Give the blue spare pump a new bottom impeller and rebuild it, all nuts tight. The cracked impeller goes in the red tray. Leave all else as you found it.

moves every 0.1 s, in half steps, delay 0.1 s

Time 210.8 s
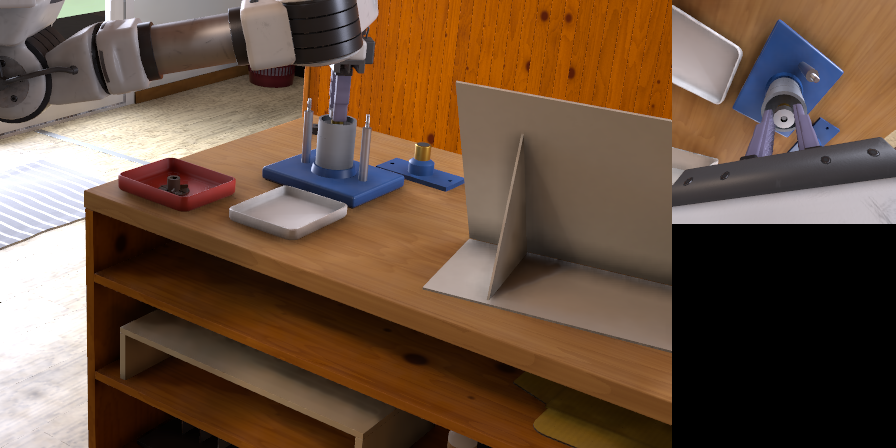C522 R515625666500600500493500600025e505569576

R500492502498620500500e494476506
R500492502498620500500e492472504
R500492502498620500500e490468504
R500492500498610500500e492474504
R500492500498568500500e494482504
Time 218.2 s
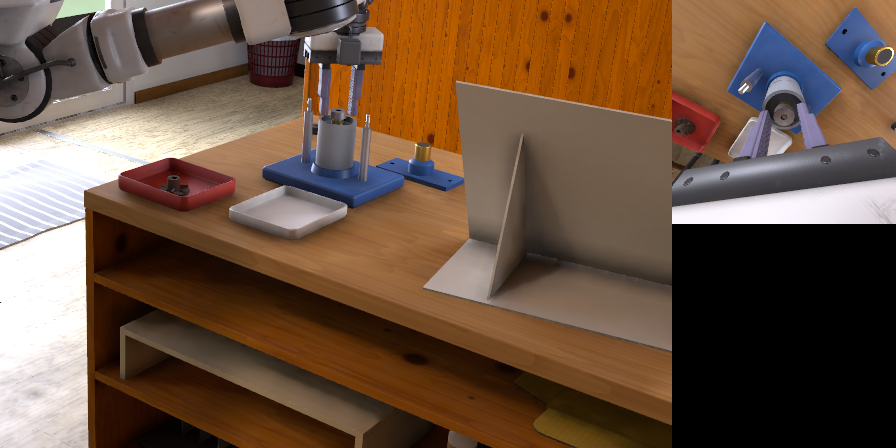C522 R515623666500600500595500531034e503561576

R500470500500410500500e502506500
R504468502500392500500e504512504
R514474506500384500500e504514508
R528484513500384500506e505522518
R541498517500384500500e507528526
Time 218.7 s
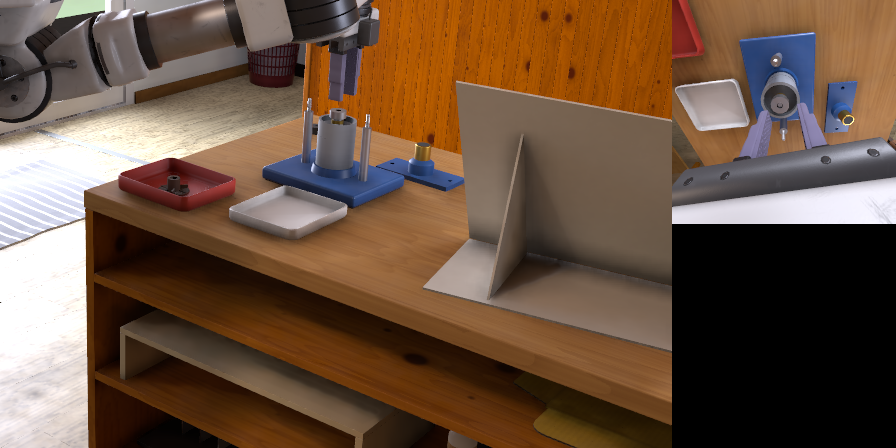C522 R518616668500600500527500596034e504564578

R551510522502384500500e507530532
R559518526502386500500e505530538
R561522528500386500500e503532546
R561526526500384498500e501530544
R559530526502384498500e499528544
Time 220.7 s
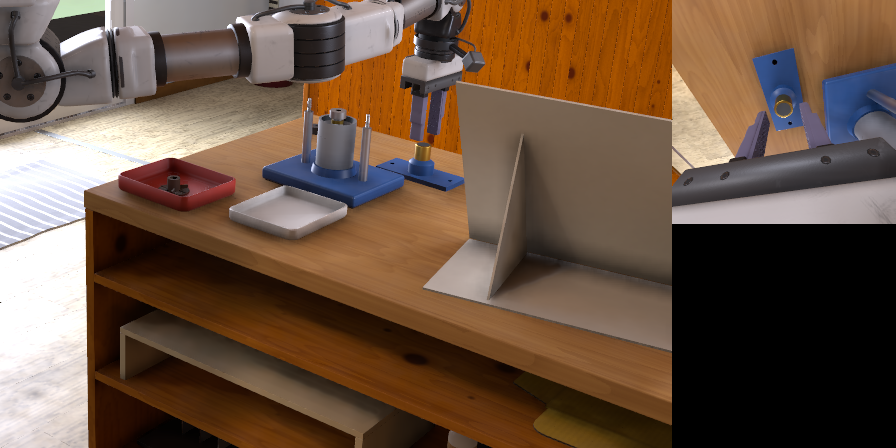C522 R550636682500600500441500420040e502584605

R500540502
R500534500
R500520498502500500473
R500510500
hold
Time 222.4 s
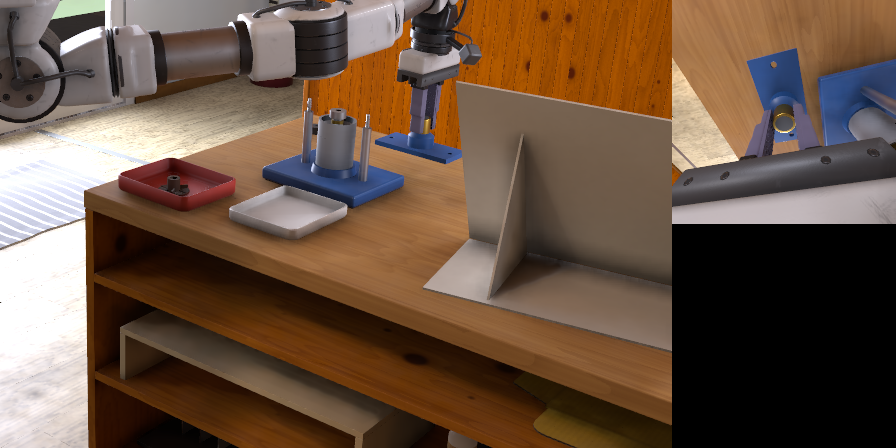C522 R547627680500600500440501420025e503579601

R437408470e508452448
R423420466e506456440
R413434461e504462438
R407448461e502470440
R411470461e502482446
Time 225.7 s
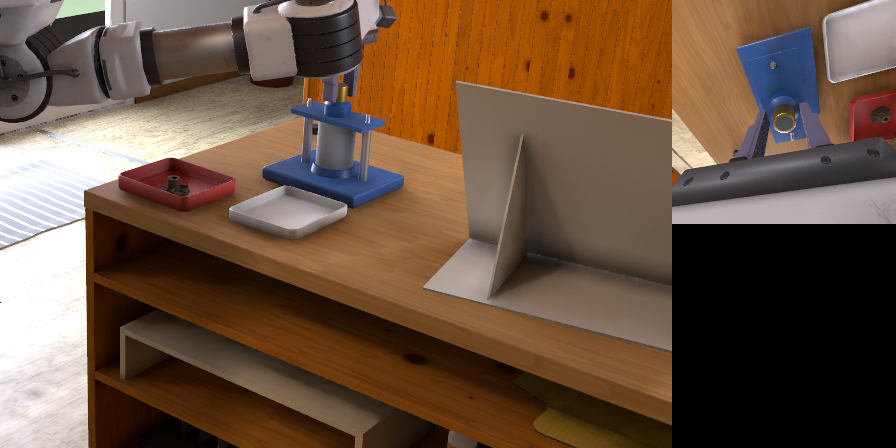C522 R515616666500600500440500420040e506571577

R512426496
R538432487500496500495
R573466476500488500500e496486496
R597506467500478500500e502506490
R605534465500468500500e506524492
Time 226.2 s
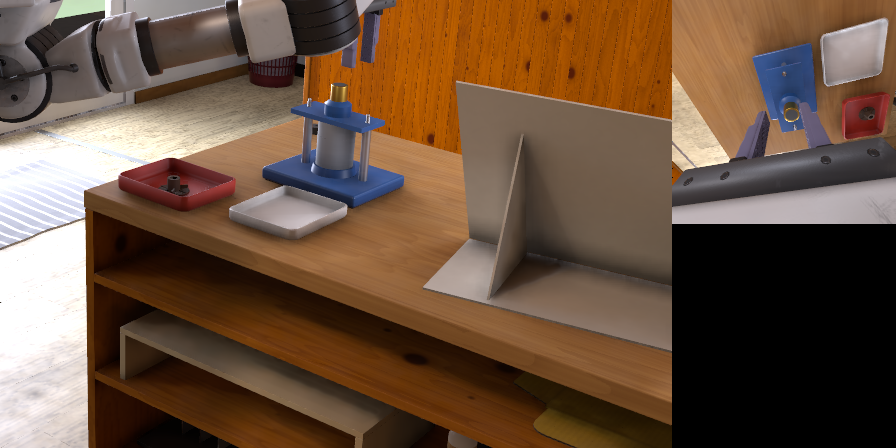C522 R526603662499600500446500416038e505567577

R605554465500460498500e508534494
R603564467500458498500e506538496
R601568467502458498500e508538504
R597574467502458498500e508536512
R595576469500458498500
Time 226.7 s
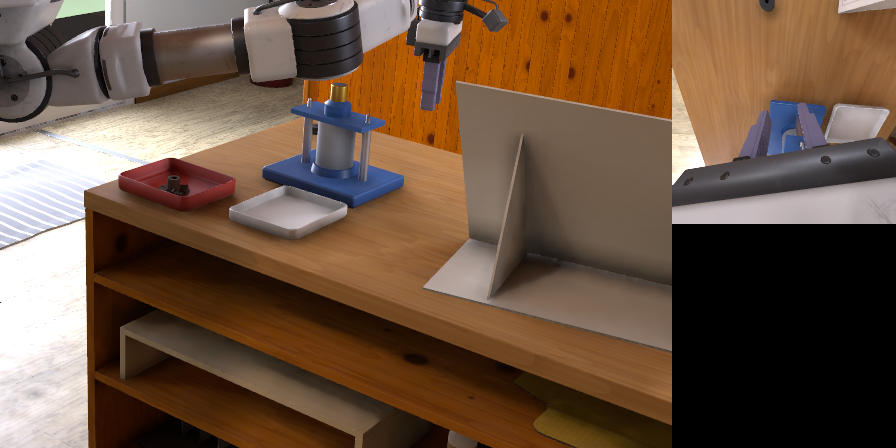C522 R554618653499600500480500402035e507577578

R595578471500458498500
R591580473502458498500
R585580475502458498500
R567568478500462496500
R542550487500472496500
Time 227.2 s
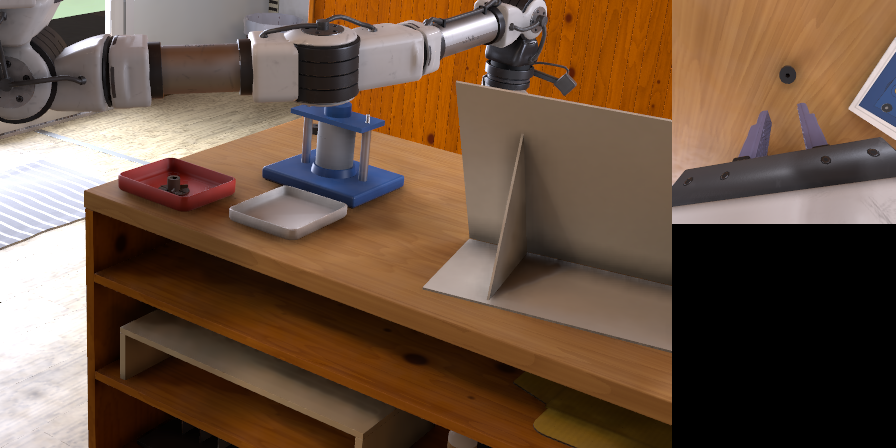C522 R578639644499600500519501402035e506587591

R522528495500484498500
R510512498
hold
hold
R500500502
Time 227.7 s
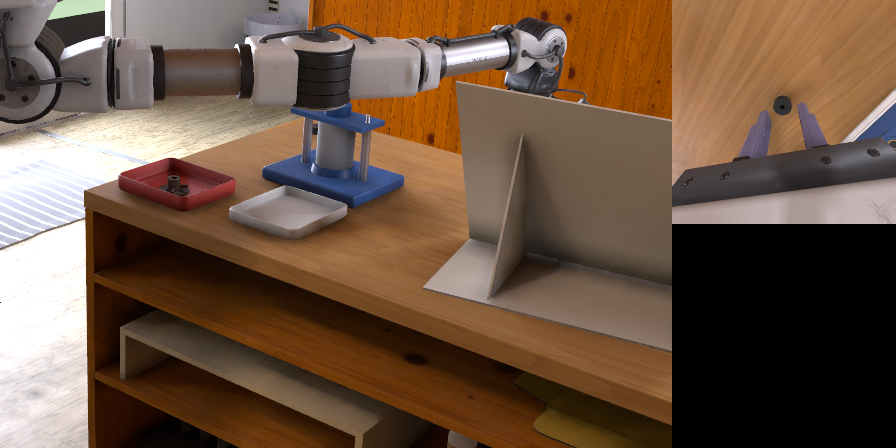C522 R582644643500600500529500404035e506589595

R500508502
R500520502
R500530502500498500500
R500532502
R500524500500500498477
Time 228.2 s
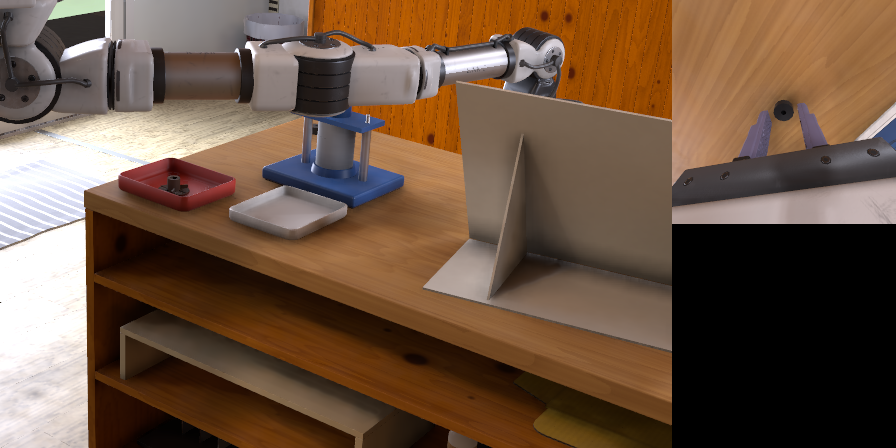C522 R582649643500600500530500404035e505591595

R502512500
R502504500500500500500
hold
hold
hold
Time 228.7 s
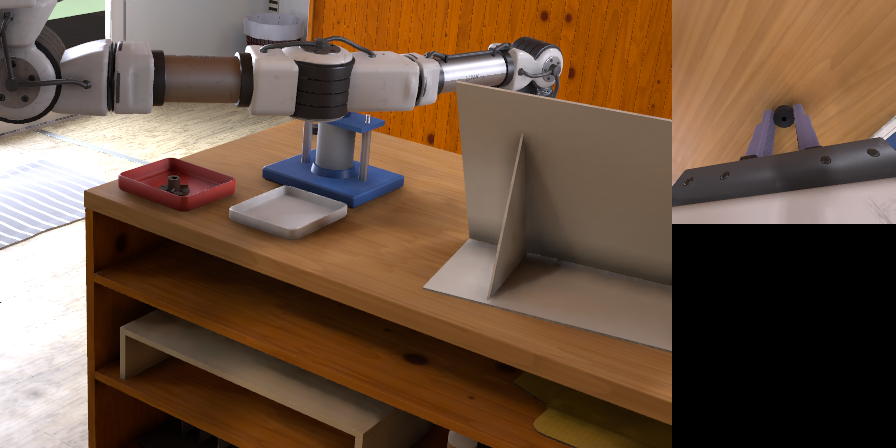C522 R582651643500600500529500404024e505593595

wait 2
R496486500500490500500
R490468502500480500500
R466452509500470500500
R437444516500460500500e510468426
R415438519500454500500e508460424
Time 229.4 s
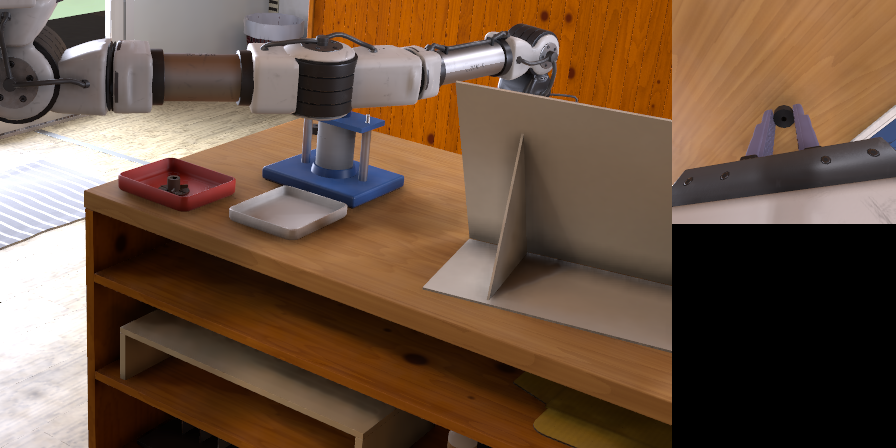C522 R577644645501600500546500411024e507588585

R403434521500452502500
R397434525500450502500
R395434527500450502500
R393436527500450502500
R393438527500450502500e496468486
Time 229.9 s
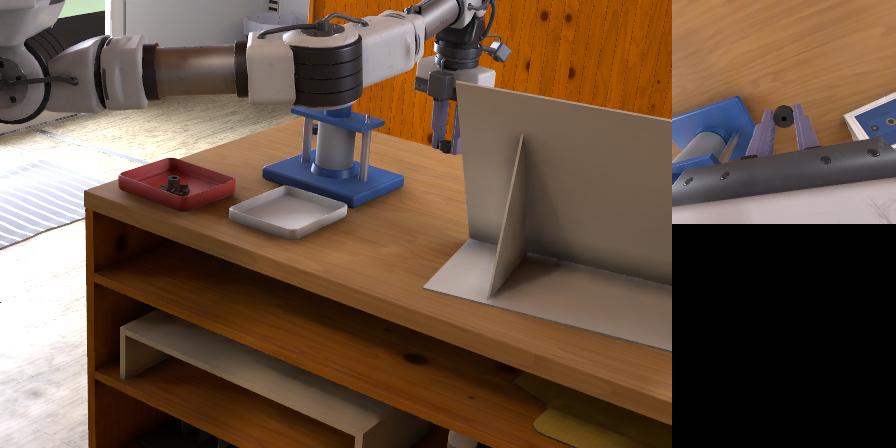C522 R554628651501600500578499437024e507581573

R397444525500458502500e496470492
R405450523500470502500e496474498
R429470518498482502500
R458492511
R482504505
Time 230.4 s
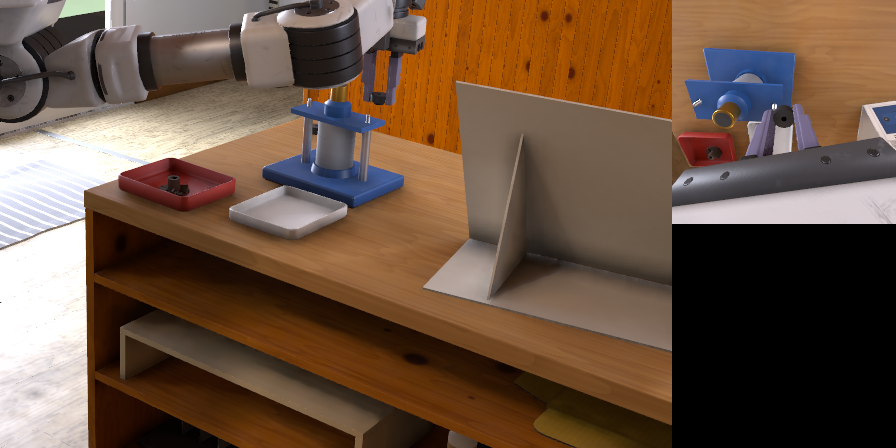C522 R527615657501600500594499467024e506574571

hold
R500500502
hold
hold
R500510500
R500522500502500500500
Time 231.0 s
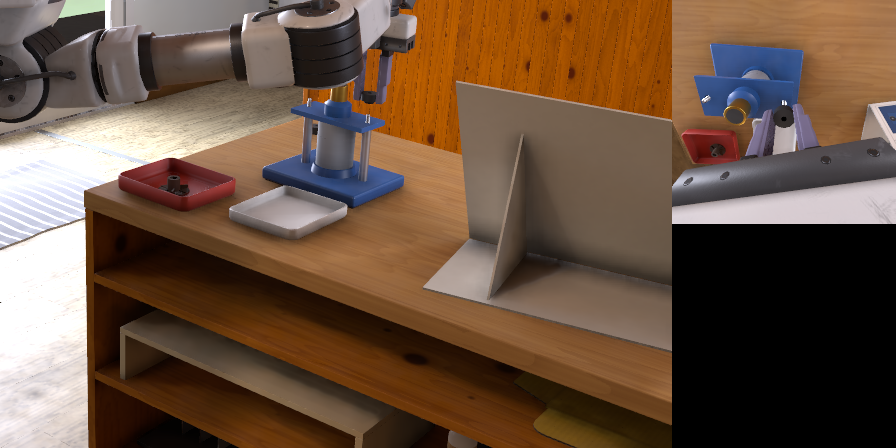C522 R526615658500600500594499467024e507575571

R500528502
R500524500
R500516500
hold
hold
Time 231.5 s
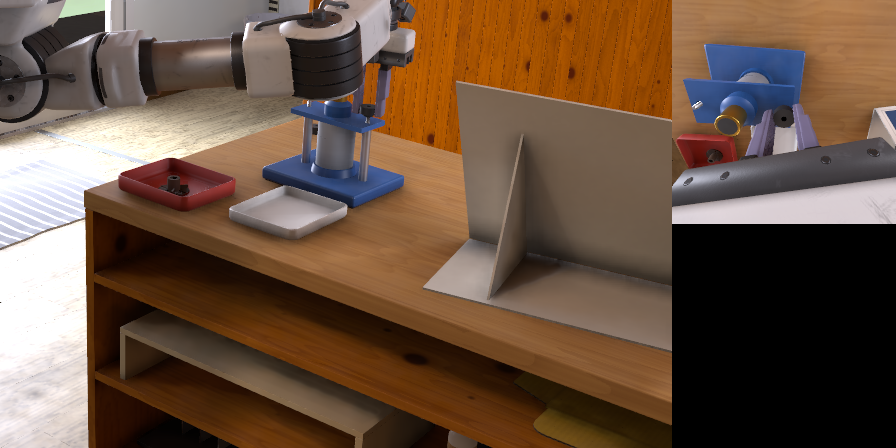C522 R526621658500600500594500467024e507579570

hold
R500506502
R500510502500506500500
R500508502500546502500e498494496
R500504502500588500500e498486498
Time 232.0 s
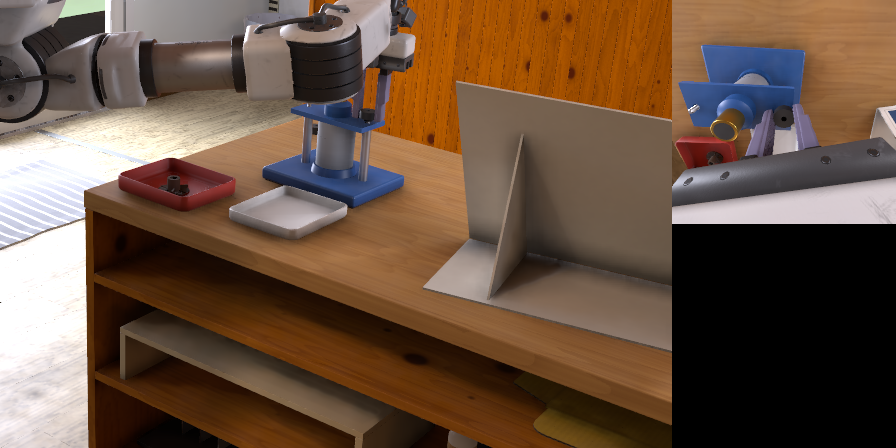C522 R526622658500600500589500454024e507578570

R500504502500608500500
R500504502500612500500e500494502
R500504502500612500500
R500504502500612500500e498488500
R498504502500612502500
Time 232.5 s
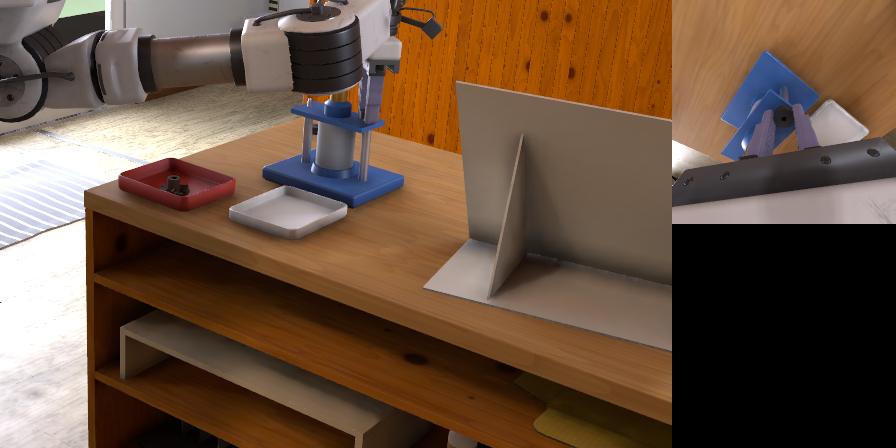C522 R526622658500600500506500400024e507576570

R498504502500612502500e498486500
R498504502498612502500
R498504502498612502500e498486504
R498504502498612502500
R498504502500612502500e496482500
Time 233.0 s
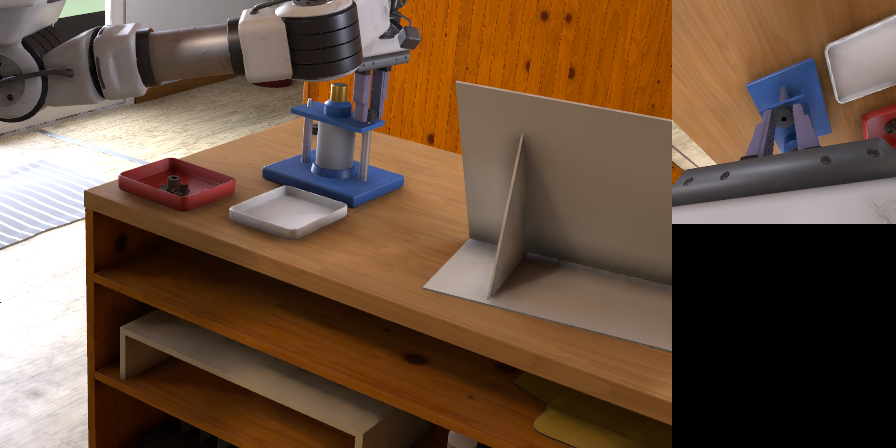C522 R526622658500600500423501436024e506573570

R498504502500612502500
R498504502498612502500e496482504
R498504502498612502500
R498504502500612502500e496482502
R498504502500610502500
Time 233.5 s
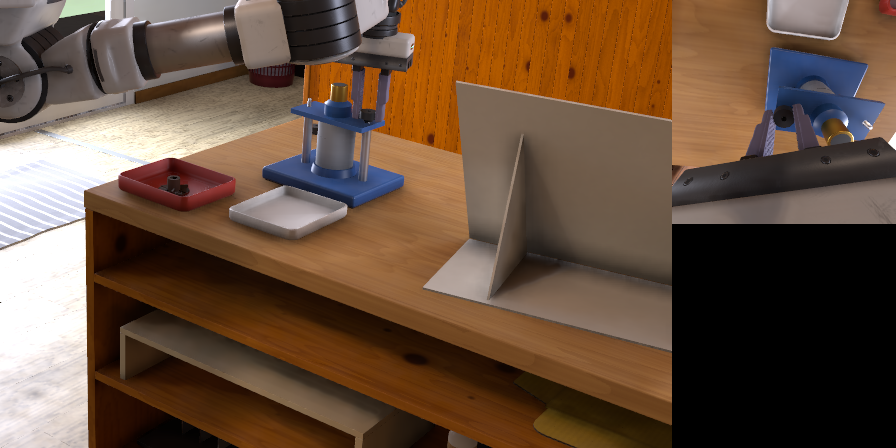C522 R526622658501600500410500544024e505567570

R498504502500610502500e494480502
R498504502500612502500
R498504502500612502500e494478504
R498504502500612502500
R498504502500612500500e502504500
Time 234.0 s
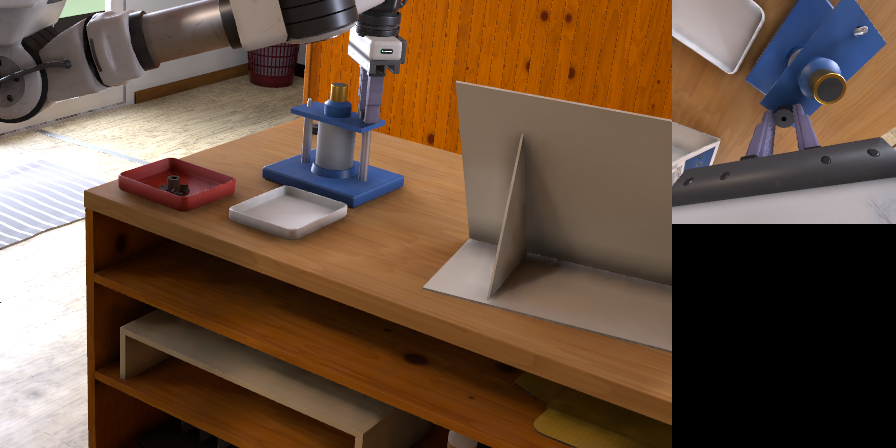C522 R526622658500600500493500600024e503561570

R498504502500612500500
R498502502500612502500
R498502502500612502500e502506502
R498502502498612502500
R498502502498612502500
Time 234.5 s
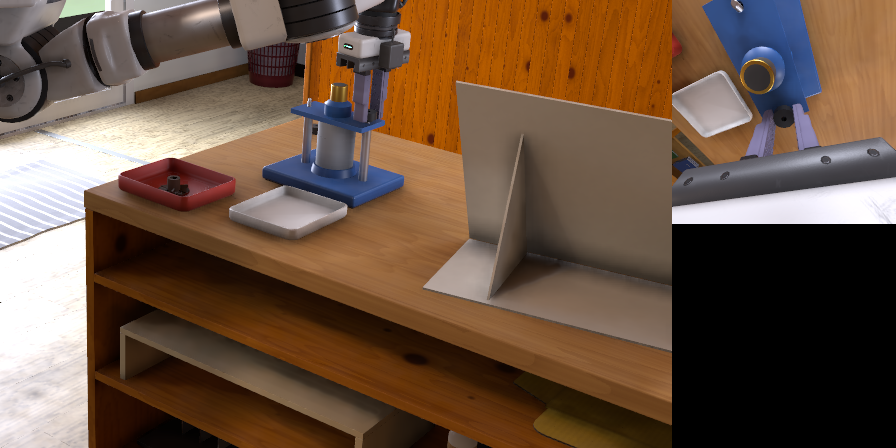C522 R526622658501600500583499556024e503562570

R498502502500604502511e494482504
R498502502500564502500
hold
hold
hold
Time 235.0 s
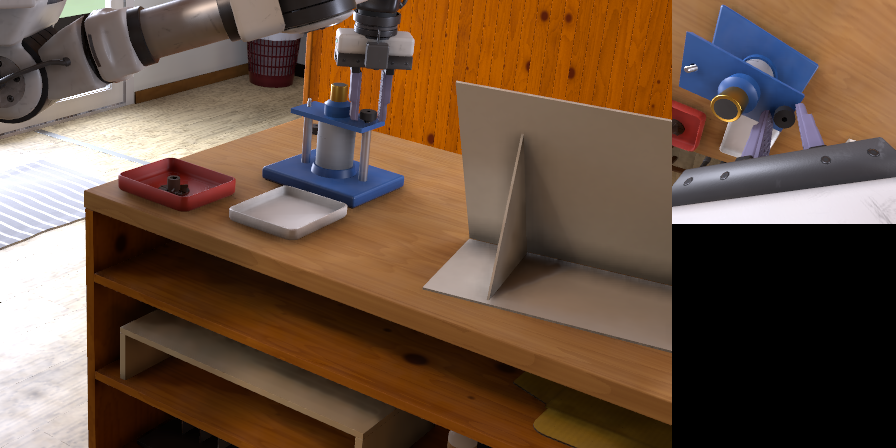C522 R526622658500600500599500510035e502559570

R500500500
hold
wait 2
R500500500500450500500
R500500500500400500500e506518496
R502500500502384500500
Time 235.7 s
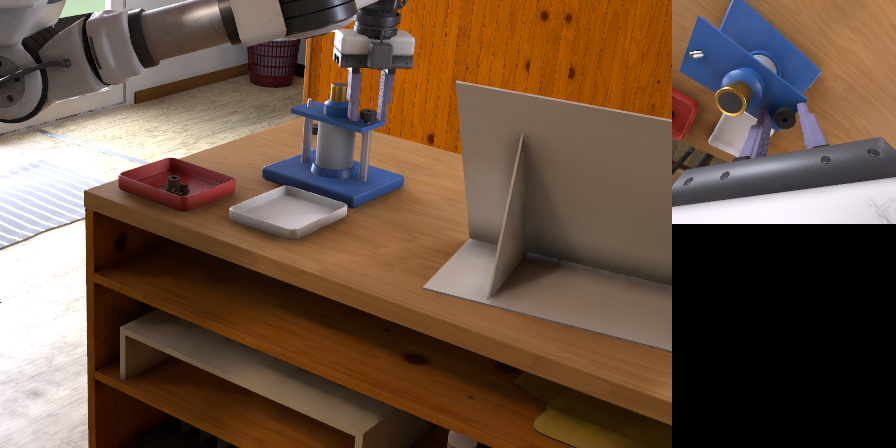C522 R526622658500600500589500545035e503562570

R500500500502382500500e508526496
R500500498500382498500
R500500500502382498500e506520500
R500500500500382500500
R500500500500382500500e504516500
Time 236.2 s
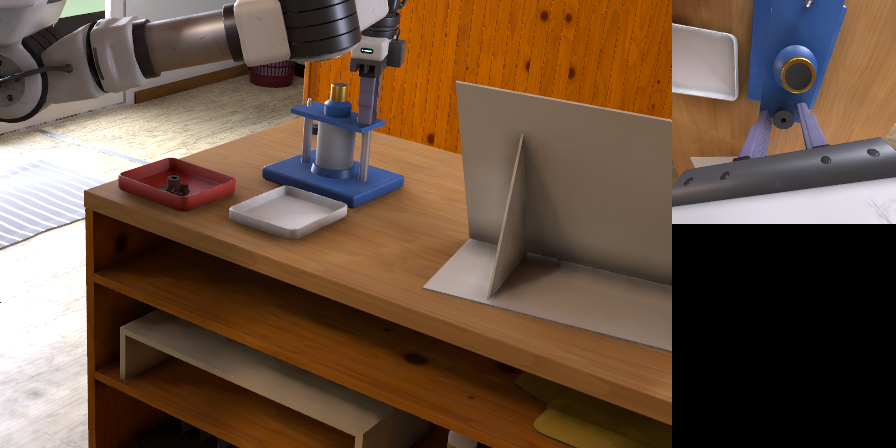C522 R526622658500600500499500600035e505568570

R500500500500382500500
R500498500502382500500e504516500
R500500500500382500500
R500500500500382500500e504518504
R500500502500382500500e502512502
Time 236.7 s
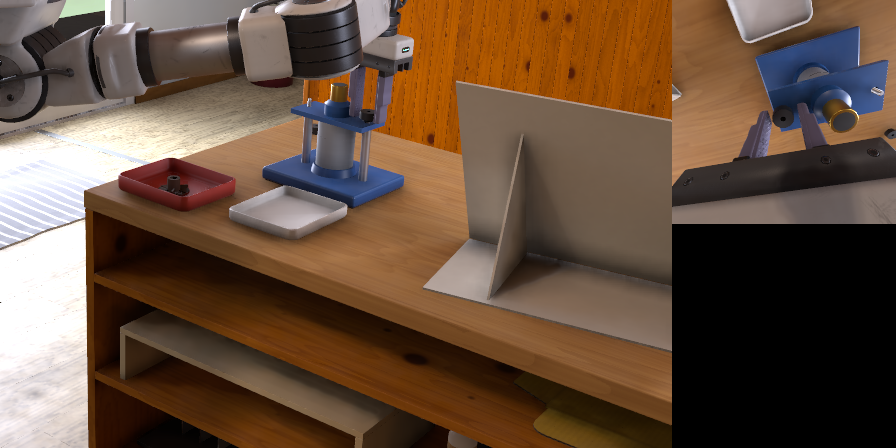C522 R526622658500600500410500543035e506573570

R500500500500382500500
R500500500502382500500e502512498
R500500500502382500500
R500500500500382498500e502512502
R500500500500382498500
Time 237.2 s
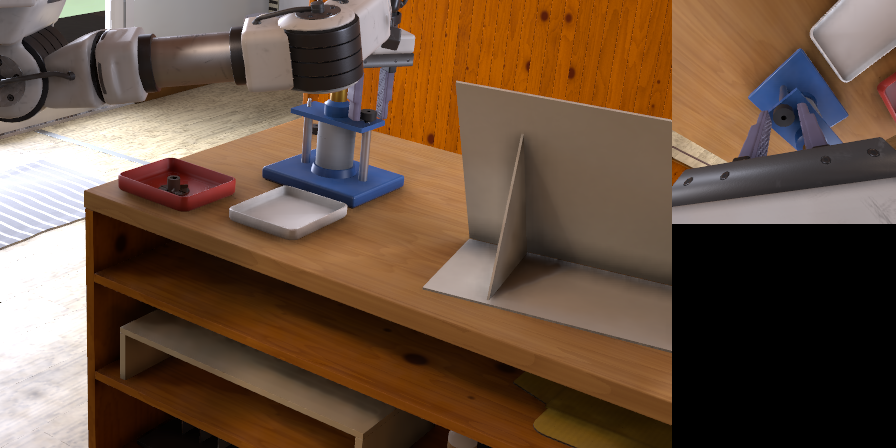C522 R526622658500600500422500438035e507577570

R500500500500382500500e502510504
R500500500500390500477
R500500500500430500500e500502500
hold
hold
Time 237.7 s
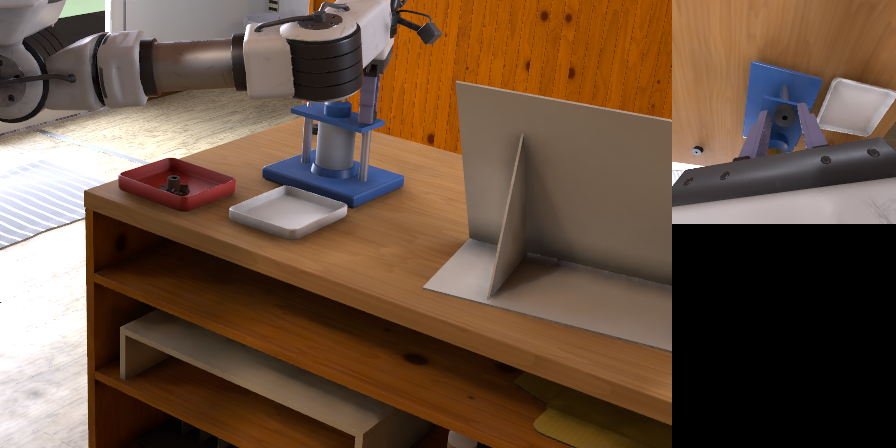C522 R526622658500600500486500401035e507579571

hold
R500500502502500500500
R500500502502508500490
R500500502500550500490
R500500502500594500500e498490496
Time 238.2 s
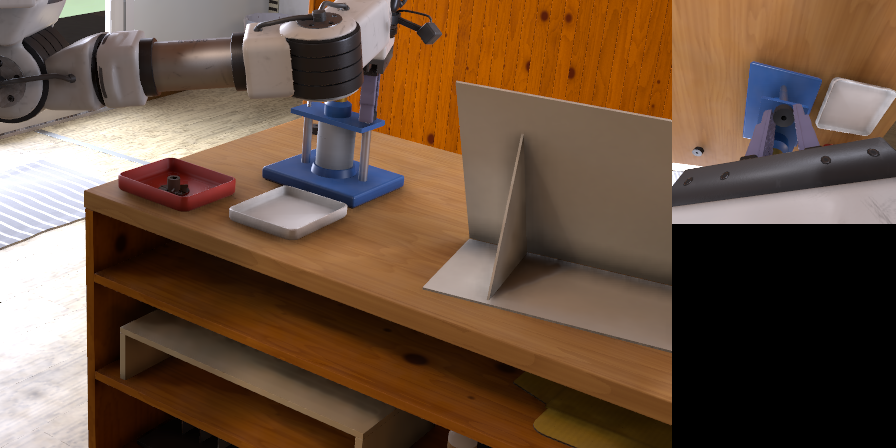C522 R526622658500600500471500404025e507578571

R500500502500614500500
R500500502500618500500e498488498
R500502502500618500500
R500502502500620500500e498486500
R500502500500620500500
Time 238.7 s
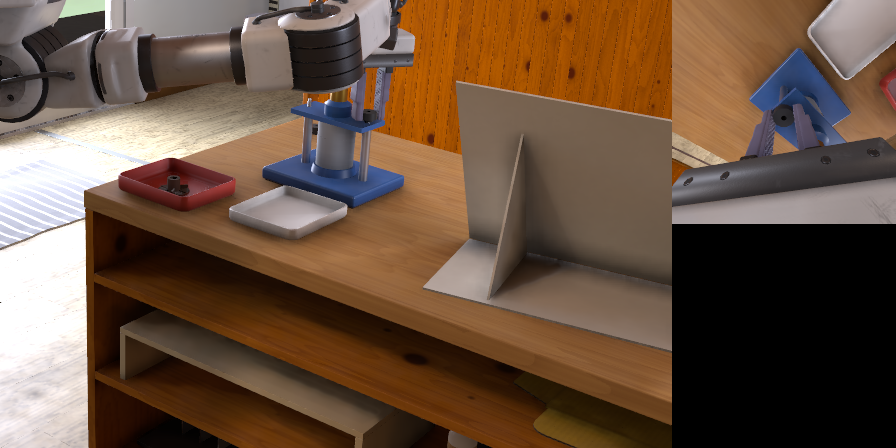C522 R526622658500600500401500483025e506575570

R500502500498618502500e498486502
R498502500498618502500
R498502502500618500500e496482500
R498502502500618502500
R498502502500618502500e496482500
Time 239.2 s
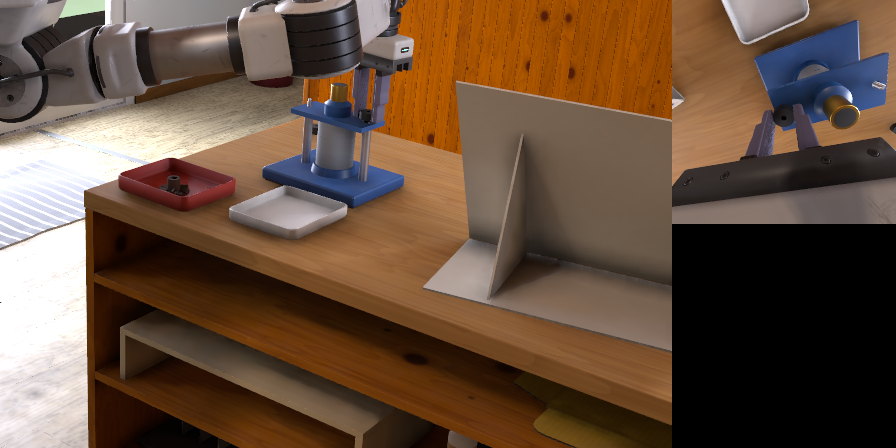C522 R526622658500600500442500581025e506571570

R498502502498618502500
R498502502498618502500e496482504
R498502502500618500500
R498502502500618500500e494476502
R498502502498618502500
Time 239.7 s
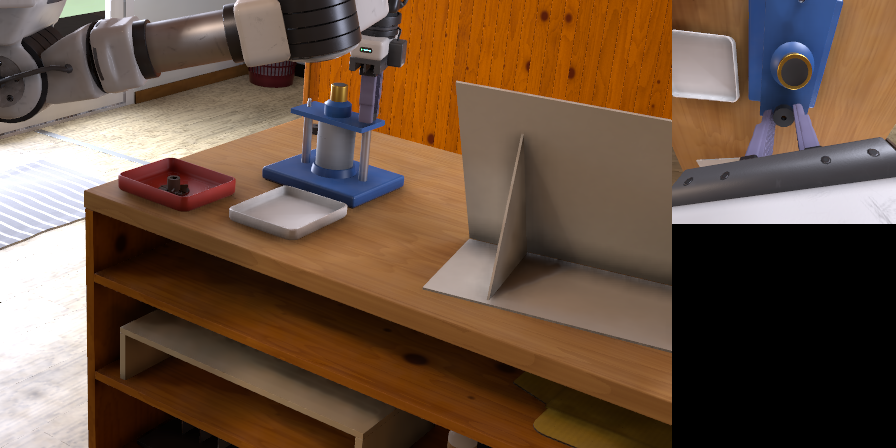C522 R526622658500600500547499588025e504565569

R498502502498618502500e492474504
R498502504498618500500
R498502504498610500510
R498502504500570502500e494482504
R498502504500526502500
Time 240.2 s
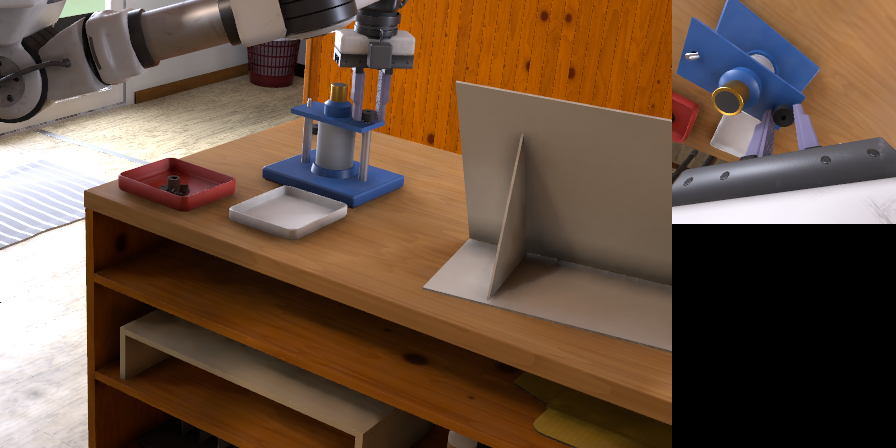C522 R526622658500600500599500511025e502559570

hold
hold
hold
hold
hold
hold
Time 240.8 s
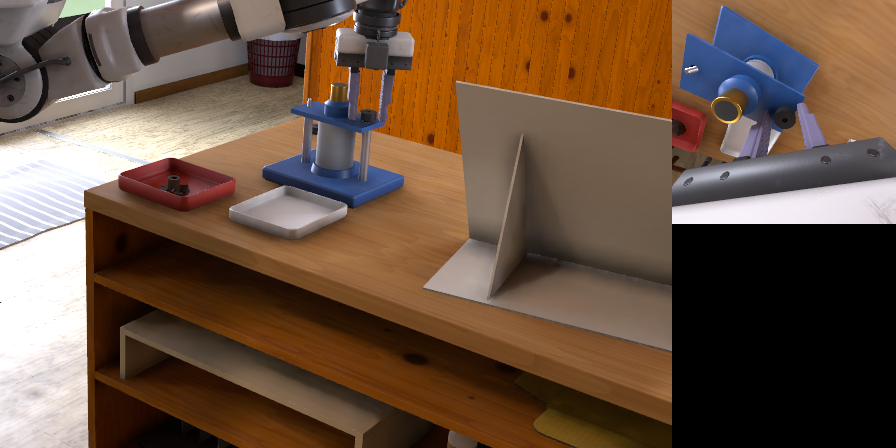C522 R526622658500600500600500510035e502559571

R500500500502452500500
R500500500502402500500
R500500498500382500500e508524496
R500500500500382498500
R500500500502382500500e506520498
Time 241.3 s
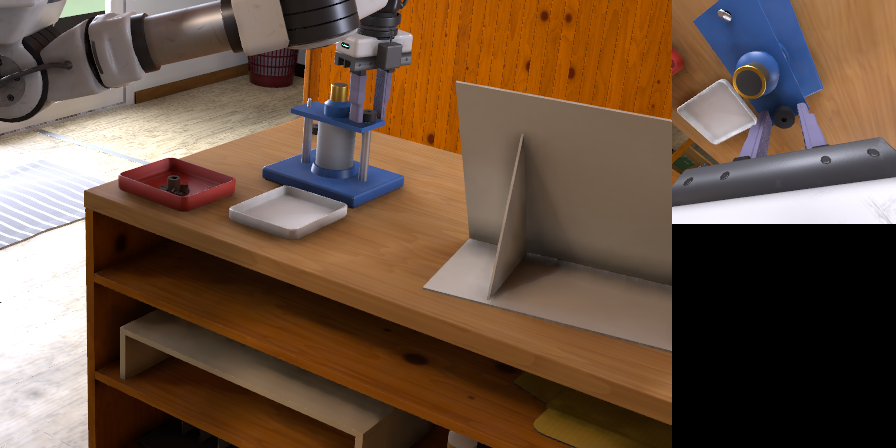C522 R526622658500600500570500571035e504563570

R502500500502382500500
R502500500500382500500e504520500
R500500500500382500500
R500500500500382500500e504518500
R500500500502382500500
